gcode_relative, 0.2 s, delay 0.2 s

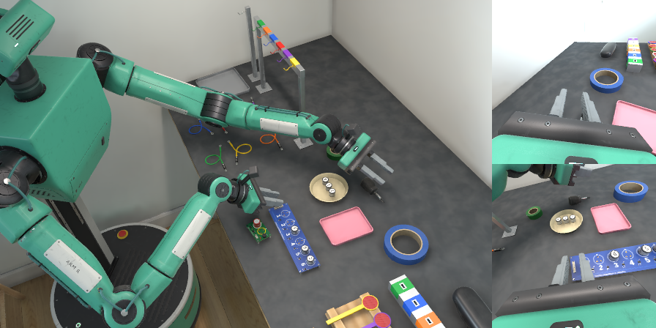R 662 42 63, 66 42 -62, 54 -84 0, 21. L 952 138 103, 84 -39 -38, -51 -81 -30, 30. Camera 898 -802 1146, -24 65 -73, 97 24 -11

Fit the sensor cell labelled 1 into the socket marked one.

T2 G91 G1 X-37.7 Y2.3 Z-8.9 A4.6 B11.8 C-1.9 S29.8
